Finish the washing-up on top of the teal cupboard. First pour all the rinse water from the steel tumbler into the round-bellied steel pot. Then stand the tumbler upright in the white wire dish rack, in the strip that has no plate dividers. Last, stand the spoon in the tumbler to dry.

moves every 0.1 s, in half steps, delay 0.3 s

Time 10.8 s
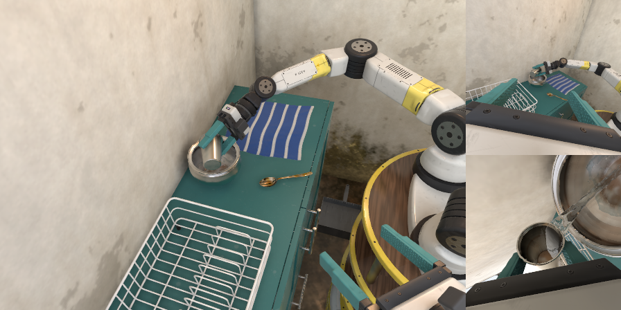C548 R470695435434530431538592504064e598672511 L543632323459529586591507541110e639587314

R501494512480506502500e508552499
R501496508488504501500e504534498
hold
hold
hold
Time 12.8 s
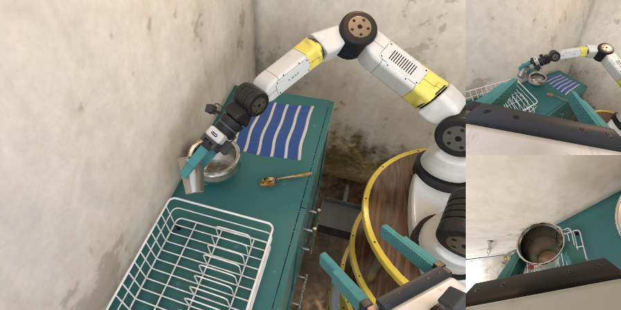C548 R458687405432555452514574565064e580630480 L543632323459529586591508541110e640587314

R475508423563490514500
R474520421559490512500
R476534421549492511500
R481550432529496507500
R487556444512500503500
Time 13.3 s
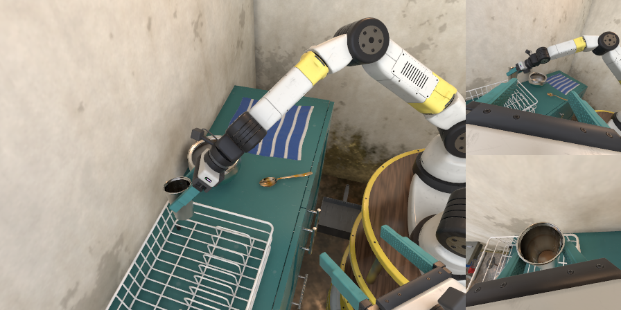C548 R450688383426566485496519598064e570618437 L543632323459529586591508541110e640587314

R492554463
R496542476
R501524488
hold
hold
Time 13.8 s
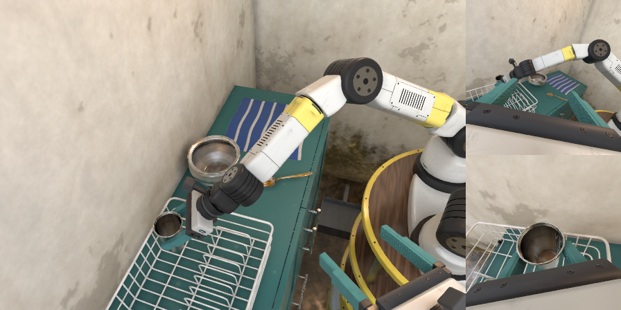C548 R445700369424565496494500600064e564627422 L543632323459529586591507541110e640587314

R502498502
R502502502
R502522502
R502542502
R502550502498498502500
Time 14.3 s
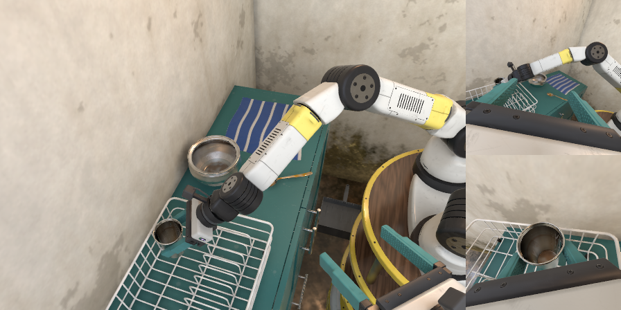C548 R445703367424565495494500600064e563629420 L543632323459529586591507541110e640587314

R504548502
R504540502
R504532500
R504524500
R502516502
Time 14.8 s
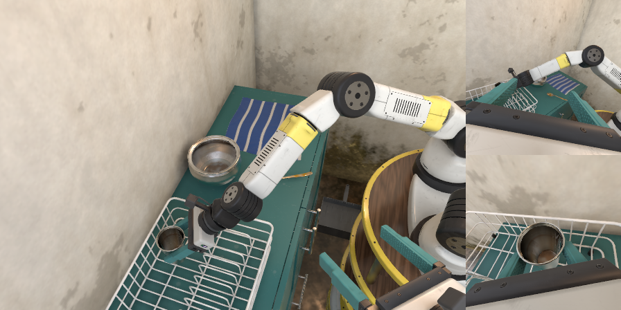C548 R445714367424564494493501600064e561633419 L543632323459529586591507541110e640587314

R502508502
R504502502500500500530
hold
hold
hold
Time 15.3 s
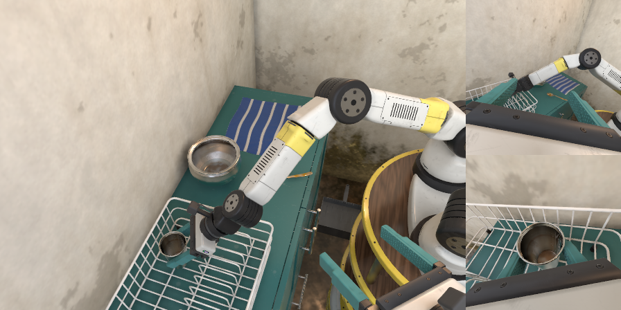C548 R444720367424564494493501600064e559636418 L543632323459529586591507541110e640587314

R502498500
hold
hold
hold
hold
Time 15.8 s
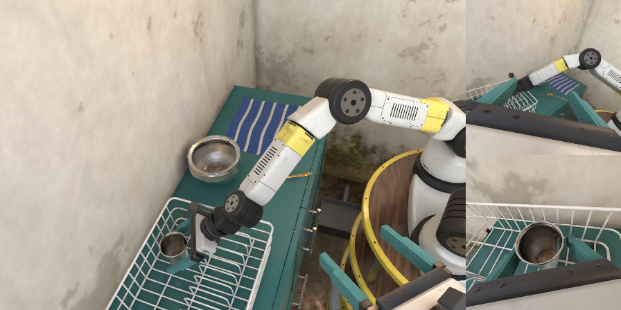C548 R445721367424564494493501600094e559636418 L543632323459529586591507541110e640587314

hold
R504496502
hold
hold
hold
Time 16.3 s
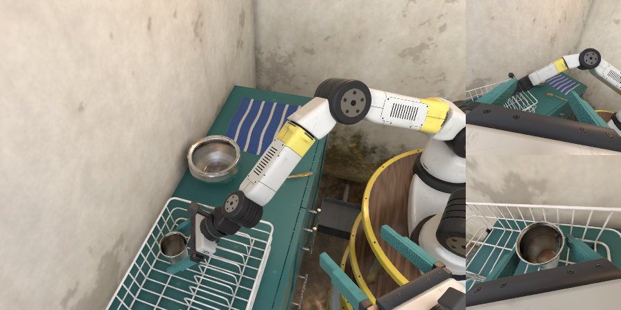C548 R445721367424564494493501600094e559636418 L543632323459529586591507541110e640587314

R520472504
R538444506
R552424507
R561422510
R570432527500500498500
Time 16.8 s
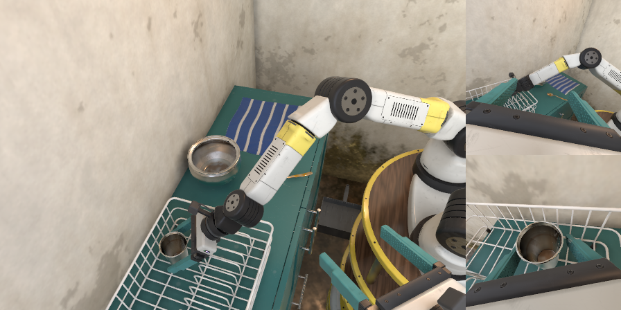C548 R446719367424564494493501600094e560634419 L543632323459529586591507541110e640587314

R576448544500498496500
R576468560
R577482570500496496500
R579490572501496494500
R579490574503496492500
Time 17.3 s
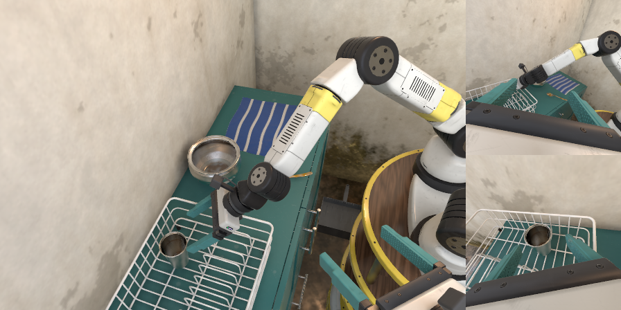C548 R463701373424565493492501600094e573613428 L543632323459529586591507541110e639587314

R579492572503494492500
R577494572501494494500
R579498574501494494500
R579502574501494492500
R579508574501494492500
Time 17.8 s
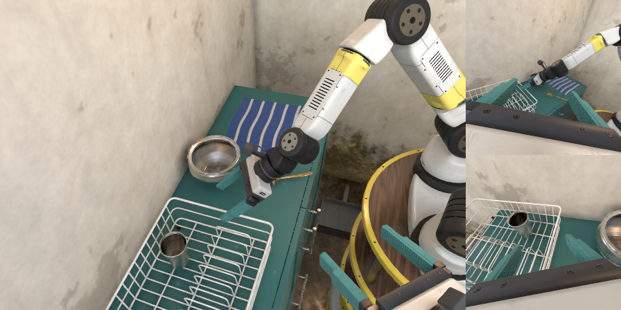C548 R484697392427568491488500599094e590598441 L543632323459529586591507541110e639587314

R579514572501494492460
R577522572501494494460
R575530572501494494460
R575538570501494494500
R572542565501496494500
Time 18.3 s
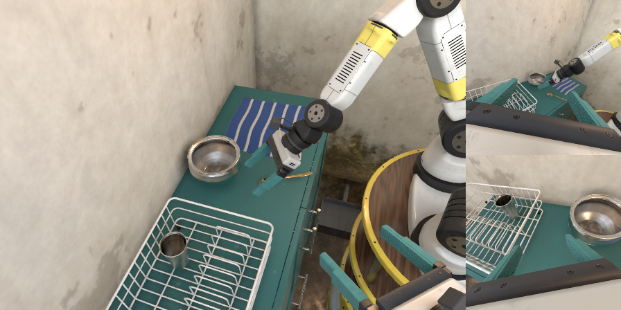C548 R505698412432572488482500598094e608589452 L543632323459529586591507541110e639587314

R568550563501496494463
R563556558500496496500
R555558550500496498500
R546556541500498498500
R535550532
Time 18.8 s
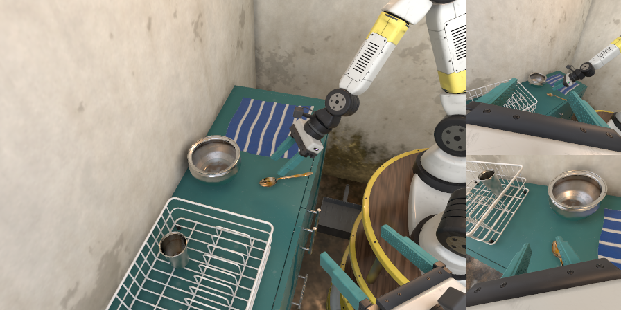C548 R524709430436576485477500597054e619591468 L543632323459529586591507541110e639587314

R526540523
R515522514
hold
hold
hold
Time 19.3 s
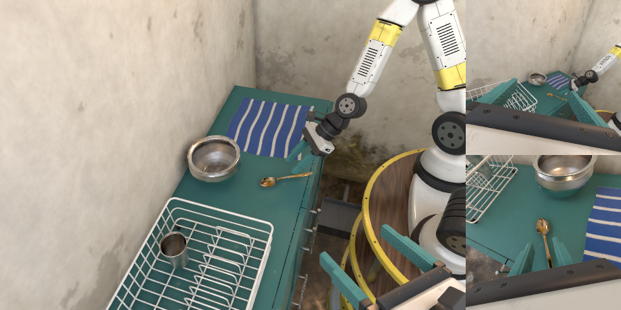C548 R535723441437576484476500597040e620602486 L543632323459529586591507541110e639587314

hold
hold
R502500500
hold
hold
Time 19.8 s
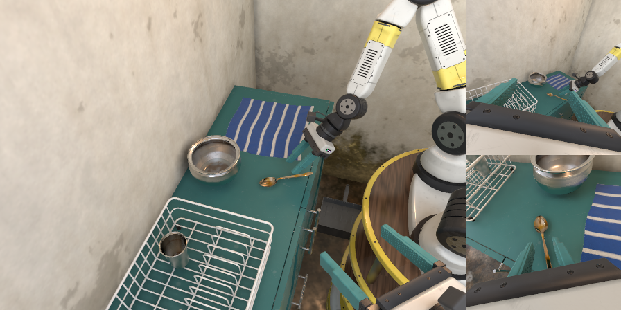C548 R536724441438577484476500597040e620603486 L543632323459529586591507541110e639587314

hold
R506522501
R510544503500498500500
R510548503
R510540503
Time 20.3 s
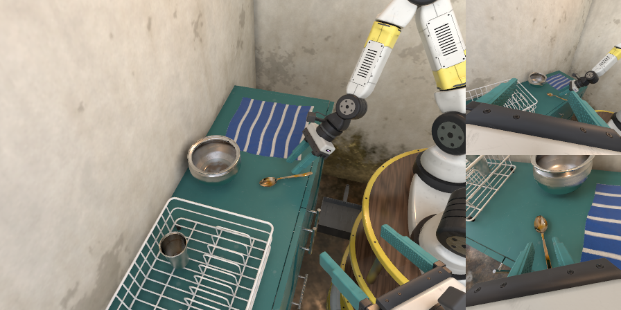C548 R536724441438577484476500597040e620603487 L543632323459529586591507541110e639587314

R510530501
R508522501
R504512500
hold
hold
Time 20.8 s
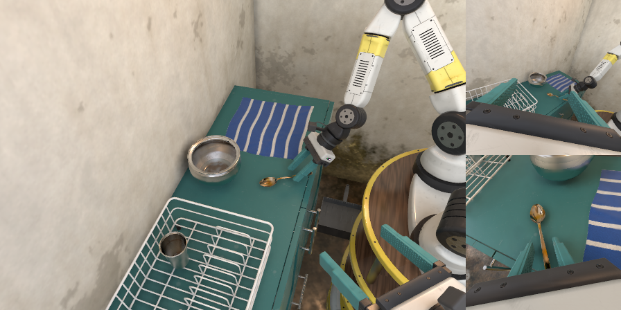C548 R538736442438577484475500597040e614614496 L543632323459529586591508541110e639587314

R502498500500500500460
hold
hold
hold
hold
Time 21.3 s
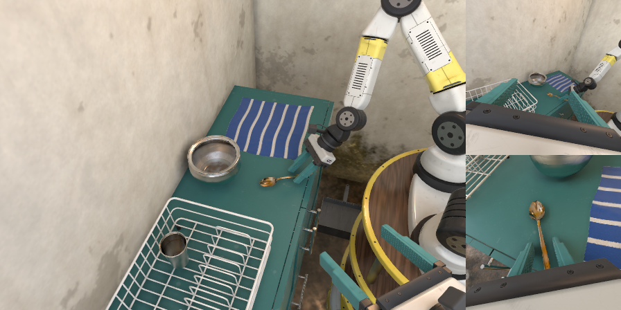C548 R538737442438577484475500597040e613616497 L543632323459529586591508541110e639587314

hold
hold
hold
R493472493
R483442486502500500500
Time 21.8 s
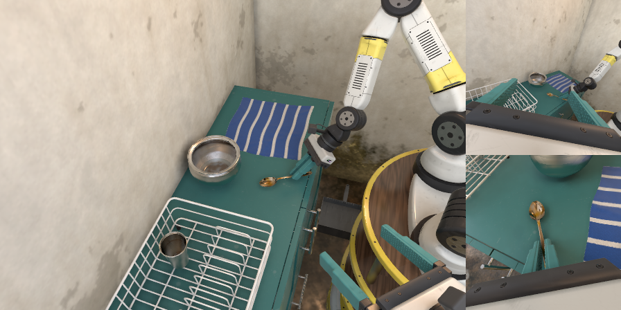C548 R538737442438577484475500597009e613616497 L543632323459529586591507541110e639587314

R474422479508492501500
R468410475514480503500
R465406468523468506500
R461410466531458509500
R457420464533454509500
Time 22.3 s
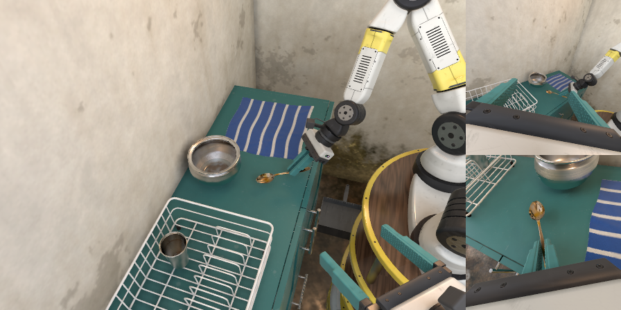C548 R534727439438577485473497596009e616605487 L543632323459529586591508541110e639587314

R455430463533454509500
R455436463535454510500
R456442461535452512500
R452448457537450512500
R448452455539444512500
